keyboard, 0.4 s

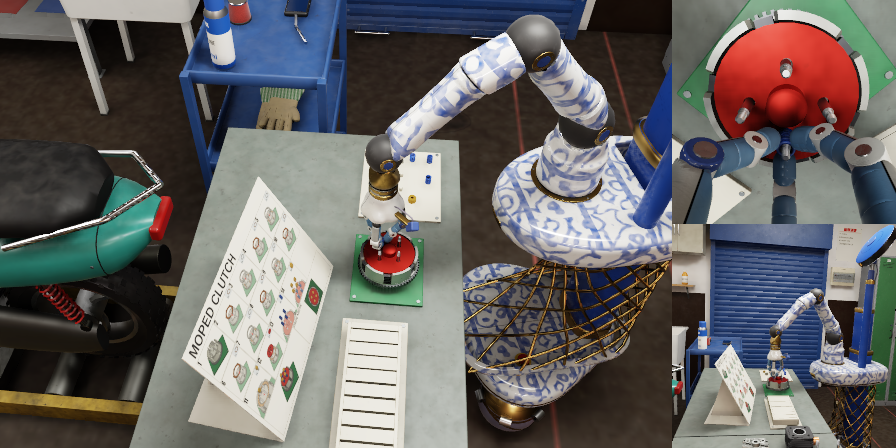R 86 1122 912, 2 100 -1, -99 1 -16, 10, tips 0 -12 146, 12 7 146, -11 7 146. Base. Camera 1212, -1 76 65, 100 1 0

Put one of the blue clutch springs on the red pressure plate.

> r4 z4 thumb -1 -8 3 index 13 7 6 middle -10 4 5
